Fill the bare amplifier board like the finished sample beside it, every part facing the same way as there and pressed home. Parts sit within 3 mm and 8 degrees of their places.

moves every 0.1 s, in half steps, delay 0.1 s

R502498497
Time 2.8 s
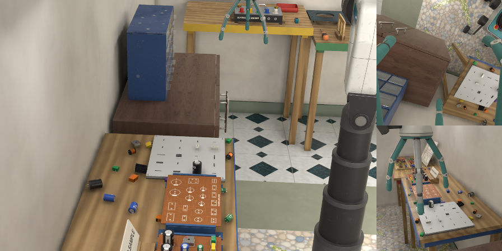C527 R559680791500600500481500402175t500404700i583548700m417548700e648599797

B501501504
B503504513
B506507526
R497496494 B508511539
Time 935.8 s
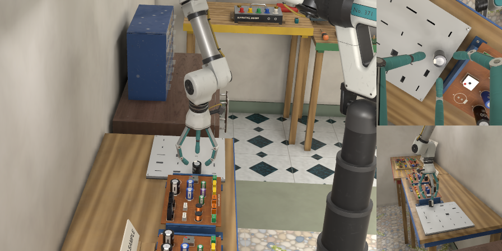C527 R514744667501598519495519402061t500463699i532519699m468519699e506591696

R502496497
hold
hold
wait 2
R504512505
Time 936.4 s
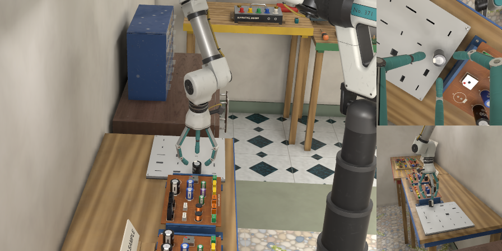C527 R514744666501598519495519402061t500463699i532519699m468519699e506591696

R505526507e493518484
R504536509e484498411
R504528509501500498500e485482372
Re491478398
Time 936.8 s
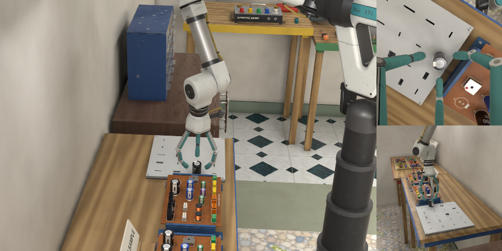C527 R514748668500598519495519402061t500463699i532519699m468519699e505593691

R505502503
hold
hold
hold
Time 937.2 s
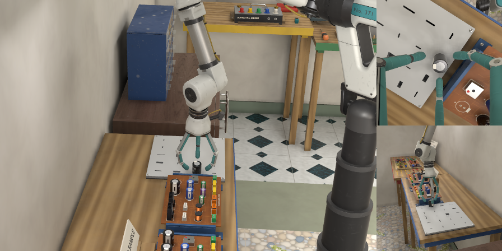C527 R514749668501598519495519402061t500463699i532519699m468519699e504590679

hold
hold
Re500502504
Re501512523
Re501516542
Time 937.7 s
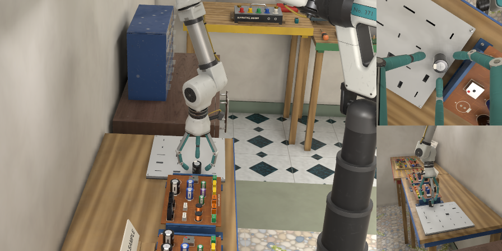C527 R514749668501598519495519402061t500463699i532519699m468519699e504590679

Re501516542
hold
hold
hold
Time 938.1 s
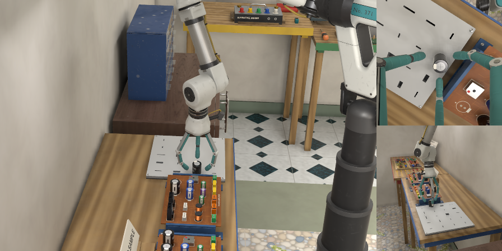C527 R514749668502598519495519402061t500463699i532519699m468519699e504592685

R502484497
R502468497499500502500
R501450498489500503500
R502442504478500502500
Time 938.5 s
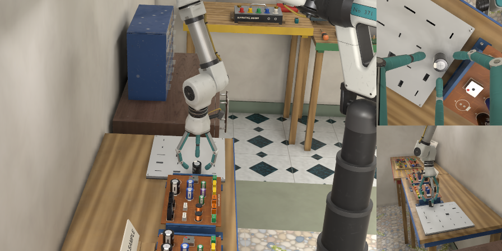C527 R514748668501598519495519402061t500463699i532519699m468519699e505590685

R504446509471500502500
R506456510471500502500
R507472504478500502500
hold
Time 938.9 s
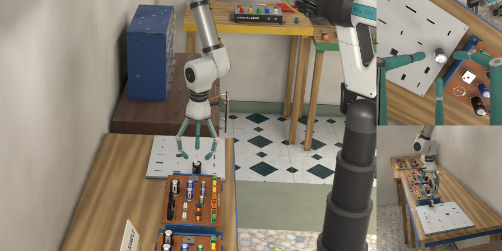C527 R514739668500600505495505400061t500463699i532519699m468519699e511583704

hold
R504496498
hold
hold
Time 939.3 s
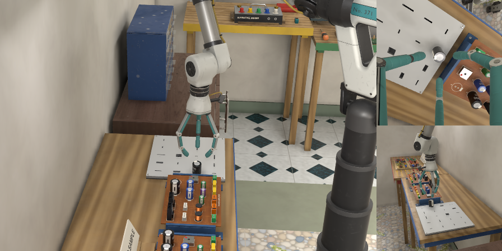C527 R514737668500600500495500400061t500463699i532519699m468519699e513583710

Re503506511
Re511522534
Re519534559
Re526548572
